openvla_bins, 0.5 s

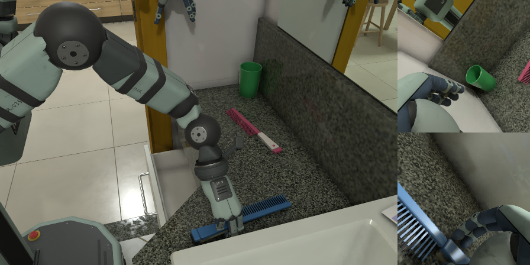R 56 188 630, -1 77 64, 40 59 -70, 29, tips 13 18 104, 20 59 105, 5 59 105, -8 34 50. L -65 -309 833, -1 78 63, -96 17 -21, 81, tips 13 10 103, 18 -89 104, 3 -89 105, -11 -90 102. Camera 1362, 0 -78 -63

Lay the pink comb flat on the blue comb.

129 118 122 128 125 126 108 128 127 128 128 130 128 128 130 128 128 128 130 128 128 128 128 128 128 255 128 128 128 128 128 128 128 128 128 128 128 128
